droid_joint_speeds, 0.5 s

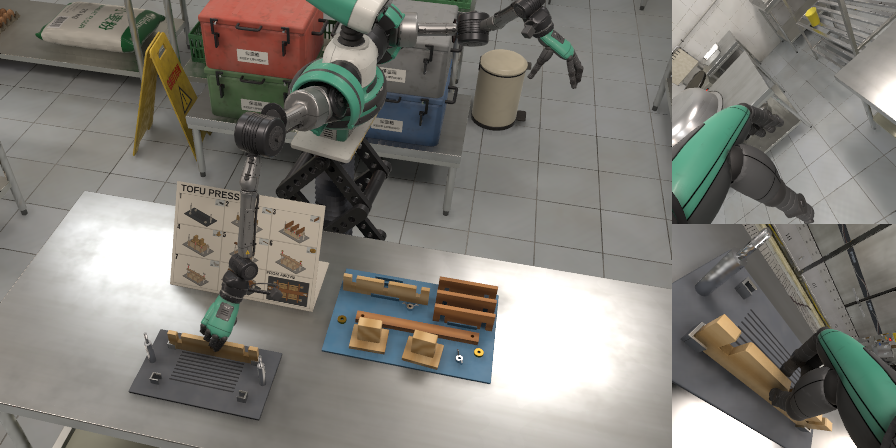R joints 29 114 -112 88 26 -21 127, -52 -779 861, -32 -8 -95, 14 -99 3, 3, tips 15 33 124, 16 56 126, 7 45 62, -10 43 56, -22 42 51. L joints 91 21 -49 81 50 -105 42, 573 90 1275, 0 0 -100, -100 0 0, 96, tips 15 12 123, 21 -106 124, 4 -106 125, -13 -107 122, -28 -104 102. Torso joints 331. Base. Camera 612 -1699 2330, -25 68 -69, 93 36 1

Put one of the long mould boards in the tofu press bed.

[-0.17, 0.23, 0.22, 0.25, 0.15, -0.04, -0.15, 0.86, 0.001, -0.017, 0.001, -0.002, 0.024, -0.001, 0.000, -0.002, 0.008, 0.000, -0.002, 0.004, -0.001, -0.001, 0.005, 0.00, 0.00, 0.00, 0.00, 0.00, 0.00, 0.00, 0.00, 0.000, 0.000, 0.000, 0.000, 0.000, 0.000, 0.000, 0.000, 0.000, 0.000, 0.000, 0.000, 0.000, 0.000, 0.000, 0.000, 0.000, 0.000, 0.000]
